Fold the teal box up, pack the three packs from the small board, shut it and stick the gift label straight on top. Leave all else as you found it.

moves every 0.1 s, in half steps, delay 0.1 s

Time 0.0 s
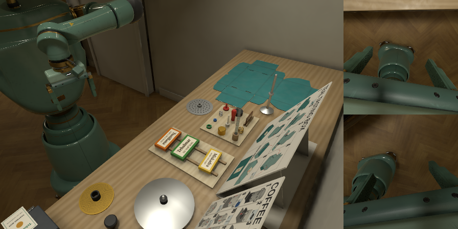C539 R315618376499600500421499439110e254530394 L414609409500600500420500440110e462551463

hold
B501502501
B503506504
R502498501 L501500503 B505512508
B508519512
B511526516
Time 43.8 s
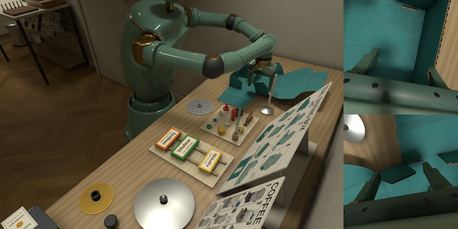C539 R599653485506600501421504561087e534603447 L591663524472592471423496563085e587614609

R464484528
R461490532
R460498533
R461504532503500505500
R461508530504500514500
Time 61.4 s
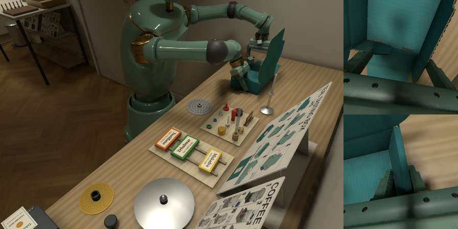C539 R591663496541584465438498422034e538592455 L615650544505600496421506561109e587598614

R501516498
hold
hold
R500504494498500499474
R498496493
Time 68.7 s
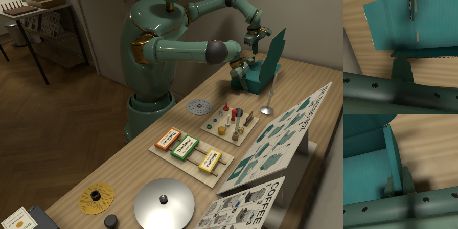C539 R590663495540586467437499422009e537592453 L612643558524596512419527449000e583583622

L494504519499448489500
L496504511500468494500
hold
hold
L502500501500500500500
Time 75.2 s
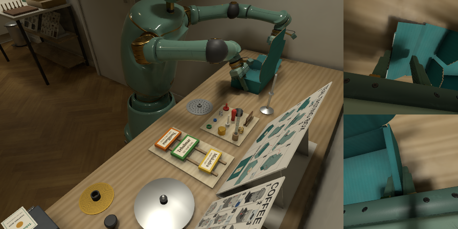C539 R590663495540586467438500422009e537590454 L639654564487598483440478423041e587598614

R503508499 L472442462
R503508499 L466444454
L461446446
L458454441
L456464440e500472479
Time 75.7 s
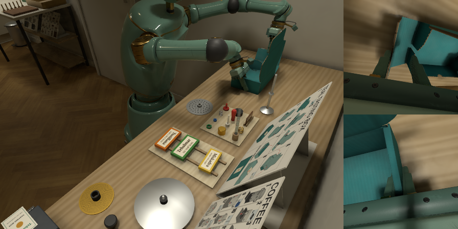C539 R590663495540586467437498422009e538590454 L631639553486598483440478423040e587590613

L456478440e498474480
L456488440
L456500442
L465508451498500499500
L514502488499500496500
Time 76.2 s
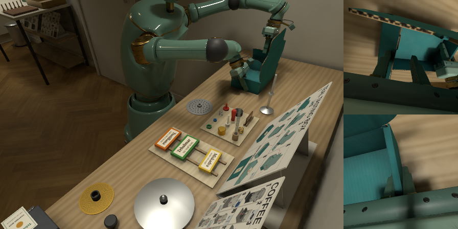C539 R590663495540586467437498422009e538589454 L618633537486598483440478423040e587584607

L563492526501498490500
L576490558502498488500
L572492577502498488500
L569500587500498487500
L566506588502500488500
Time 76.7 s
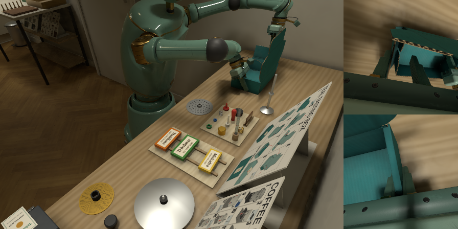C539 R590663495540586467438498422009e538589454 L631632545494598484440484422040e587585608

L566514588502500486500
L561520580502498486500
L537516549
hold
L502500501
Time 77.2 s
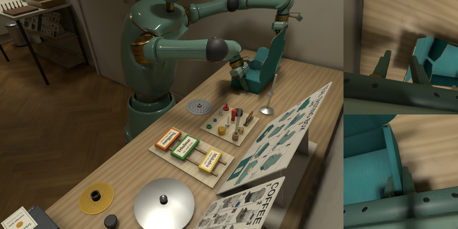C539 R590663495540586467438498422009e538589454 L647635566505599484439490421040e586589616

hold
L502504501500500500494
L505520506
L507540511500502500500
L505558506
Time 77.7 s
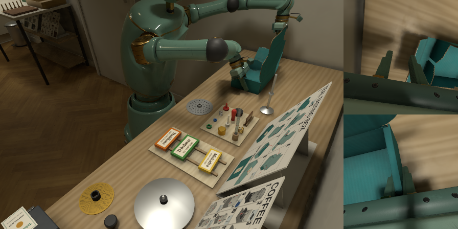C539 R590663495540586467438498422009e538589454 L647636566505599484439491421034e586590616

L495564494e501522504
L481532479
L473490466497500501500
L469470459495500503500
L468470454495500503500
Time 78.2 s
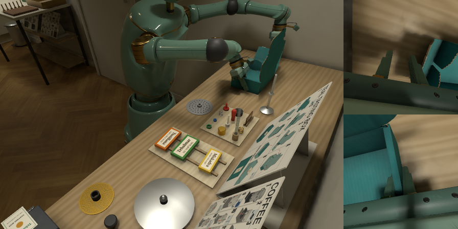C539 R590663495540586467438498422009e538589454 L644646563505599484439490422034e586593617

L459474445494500506500
L450478434491500508500
L452500439487500507500
L463522452486500506500
L472534464483498507500
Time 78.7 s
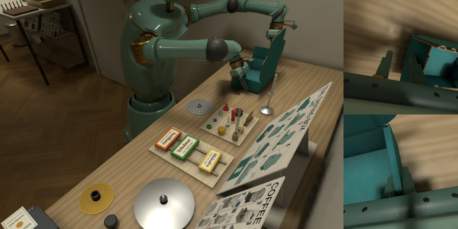C539 R590663495540586467438498422009e538589454 L633641548500597477439482423034e586591616

L477532472482498505500
L480528477484498499500
L480528477487498494500
L481526475496496486500
L482526477505496477500e499494504
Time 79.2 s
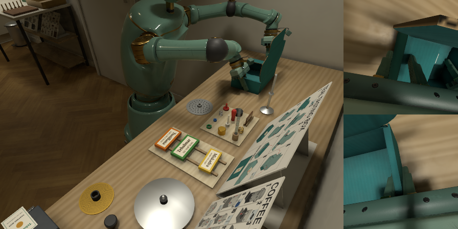C539 R590663495540586467438498422009e538590454 L627647540501592462441470425034e585597620

L490522486508496469500
L495520494508498469500
L498516499505500483500
L498510499502500494500
L500508500
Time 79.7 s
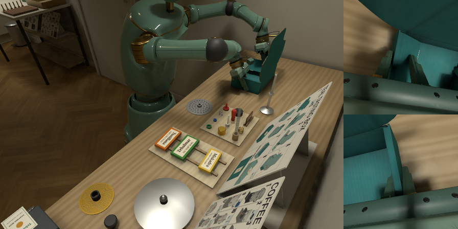C539 R590663495540586467438498422009e538590454 L624652537523591467439487422035e585596622

hold
L500506500502500501490
L501508503503500490490
L503510503504500482490
L501514503504500482490
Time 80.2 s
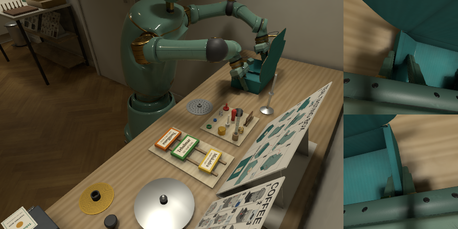C539 R590663495540586467438498422009e538589454 L624652537528591468438491422027e585596622

L503516503505500485490
L498514499502500492491
hold
hold
L495512494501500503511
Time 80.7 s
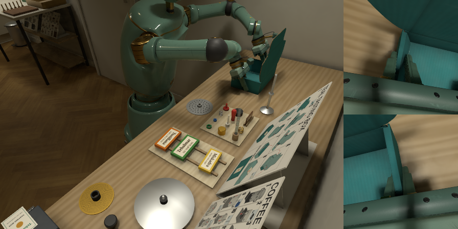C539 R590663495540586467438498422009e538590454 L625653538539587470438500421017e584597623

L494516492
L499518496499500502500
L500526500495500503497
L500534500497500495500
L500536500502500488500
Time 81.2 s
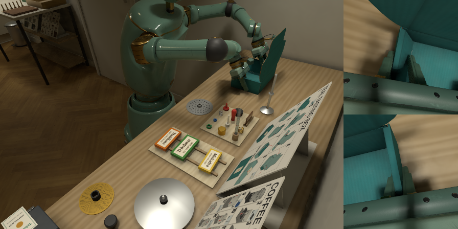C539 R590663495540586467438498422009e538590454 L624656537537587468438498421029e585599623

L498532499501500492500
L500530500
L499530502
L499528502
L499526502504500501508
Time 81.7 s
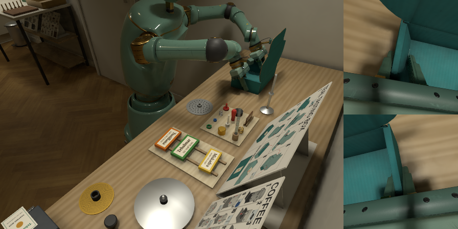C539 R590663495540586467438498422009e538590454 L624660537543584467438501421030e584602624

hold
hold
L502516501
hold
hold
L503506503504500499490
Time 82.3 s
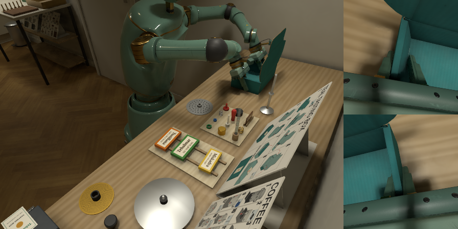C539 R590663495540586467438498422009e538590454 L624662537542584467438500422030e584603624

L505496506
L506494506504500499490
L506496506505500497490
L505498506503500499490
L505500504503500499491
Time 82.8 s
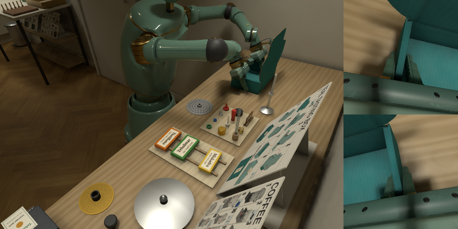C539 R590663495540586467438499422009e538590454 L625661538542585468438501421018e584602625

L503500503
L502500501503500499496
L502504501
L501508498503500499500
L501510498
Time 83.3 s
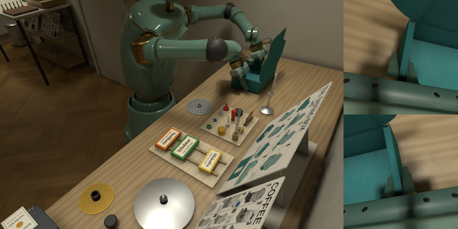C539 R590663495540586467438498422009e538589454 L626661539542585468438501421009e584602625

L500514500
L500516500
L500518500
hold
hold
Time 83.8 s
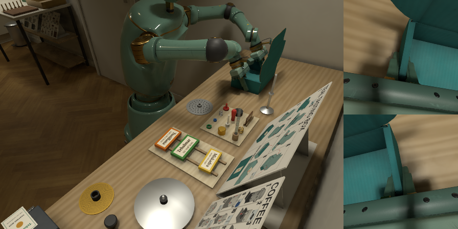C539 R590663495540586467438498422009e538590454 L626662539542585468438501422009e584602625

hold
hold
hold
L500516500503500499505
L501516503508500494504
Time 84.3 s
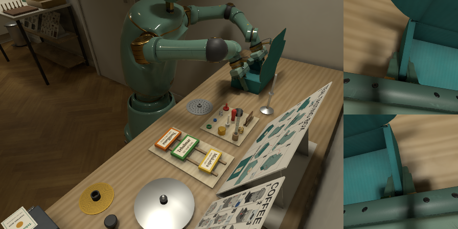C539 R590663495540586467438498422009e538590454 L626662539542585468438501422009e584603625

L507512504512500489500e507494485
L505510504509500492500e504494489
L504512501503498497497
hold
L504512501501498496493
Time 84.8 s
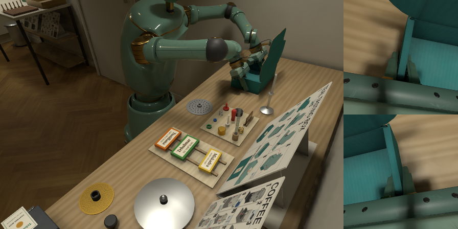C539 R590663495540586467438498422009e538590454 L626663539545585472438508422013e584601623

L504514501501498496494
L504514501504498495500
hold
hold
hold
R501510498497500497540
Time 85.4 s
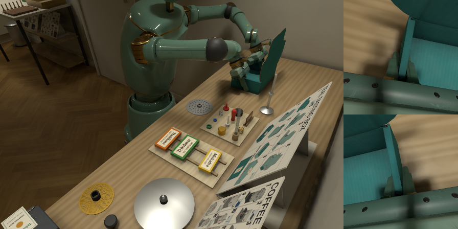C539 R590663495540586467438498422009e538590454 L626663539543585471438505422011e584601624

R501512498497500497540
R501514496497502497540
R499506497496502499523
R492472506503500505500
R483430514512500510500
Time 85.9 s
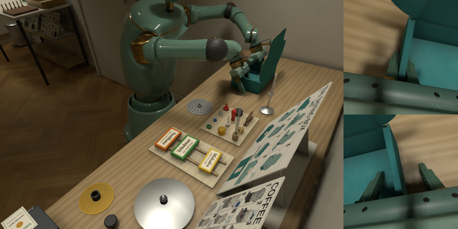C539 R589663495538586467437498422072e538589454 L626663539543585471438505422011e584601624

R474404515517500518500
R468406509521504526500
R452436479517516518500
R437466447512526508500
R432484430510532503500e448500425
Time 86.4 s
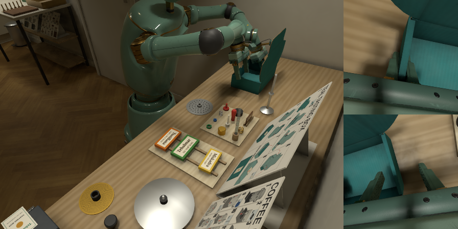C539 R581643496525595479434501425072e531578447 L626663539543585470437505422010e584601624

R431490426508534502500
R432494424508534502500
R432494424508532502500
R432496424508532502500
R434498424507534504500
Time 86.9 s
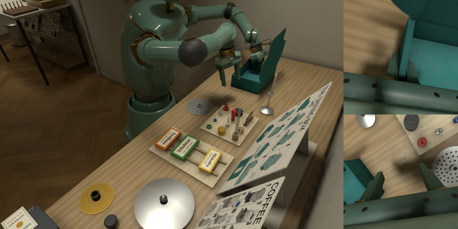C539 R560640474517597482413506451072e514579427 L626663539543585470437504422010e584602624

R434498423507534504500
R434498423508534502500
R434500423506534502500
R437502421506534502500
R437502421508534502500
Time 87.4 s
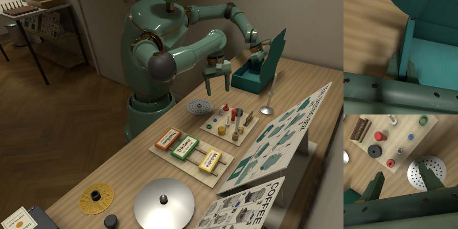C539 R542639454510598484402507481072e489582412 L626663539543585470437504422010e584602624

R437502421508534502500
R439502420506532502500
R439502420506532502500
R439504420507534504500
R440506418507534504500
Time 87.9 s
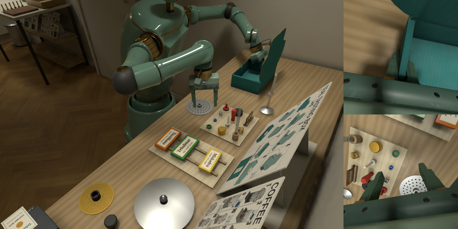C539 R525640432505599490401507513072e460591407 L626663539543585470437504422010e584602624

R442508419506534502500
R444508417506534502500
R447510416506534502500
R452512413506534502500
R458516413506532502500
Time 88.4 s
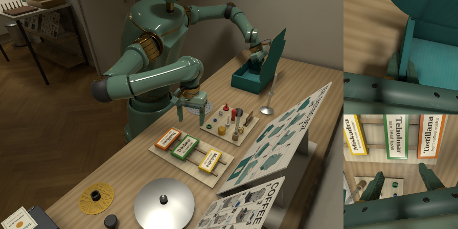C539 R510642410502600496410504543072e440600411 L626663539543585470437504422010e584602624

R465520418506530502500
R479514447504520501500
hold
R499500496 L505514504
hold
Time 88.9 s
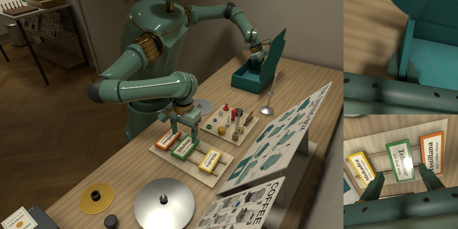C539 R504645397501600500419501559072e435602413 L626663539543585470437504422010e584602624

R502504501499500502496 L503514503506498494534
R506522508 L499514504501498498500
R509540511500500500500 L492506504497498503500
R507548511e497510503 L488470511499498510500
R504548508e499512504 L487426515506498514500
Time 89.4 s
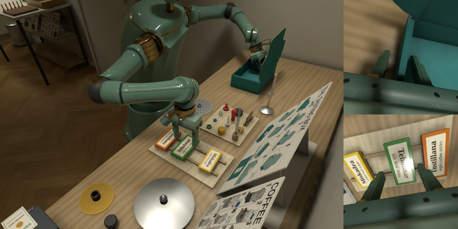C539 R505652398500600500419500559068e435602413 L624662540539587470437501422044e584602624

R499540502 L495400517516498522500
R498532499501502498500 L498406518521498526500
R499522502 L501442511515500517500
R499506502
L501496503501500503500
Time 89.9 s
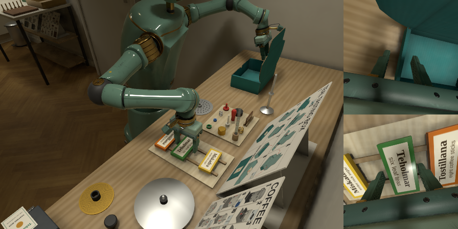C539 R506661399500600500420500560068e435604413 L623643543524595481438500422044e584588622

hold
hold
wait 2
R498498499 L497498501
R496498501
hold
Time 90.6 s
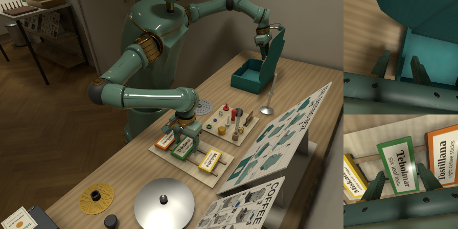C539 R505660398501600500420501560068e435604414 L623642543524595481438500421044e584588621

hold
hold
R500498500500500500483
hold
R500500500
hold
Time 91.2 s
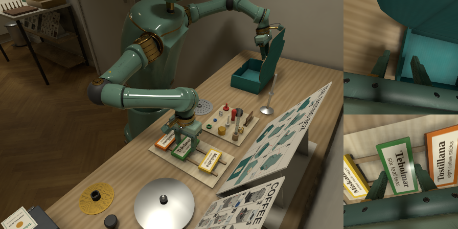C539 R505660399501600500420500560056e435604414 L623642543524595481438500421044e584588621

R499482502500500500493 L508490509499500502500
R499452502500500500504 L522478524499500508500
R507438517 L533472536498500512500
R525440546 L538474537498500512500
R542452566 L541480536500502513500
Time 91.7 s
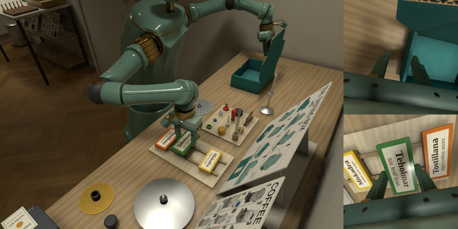C539 R506652400501600500420501560056e435603413 L627638548519596480438496421044e584587623

R552466575 L544484533500500513500
R554476580 L547488532498500512500
R556480581 L549492532498500512500
R556484581501502498500e570464484 L536498524499500508500
R558488581e576460491 L517500512
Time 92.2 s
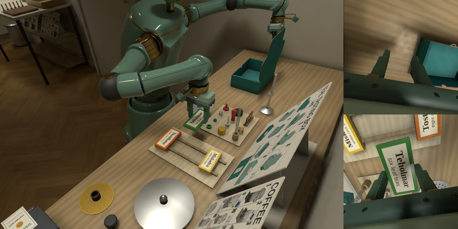C539 R520642420500600499420500560056e450596409 L640634557506597478439487422044e585588619

R558490581 L503498503500500500500
R558492581
R560494582503500499500 L498498499
R560494582
R561494580503502499500
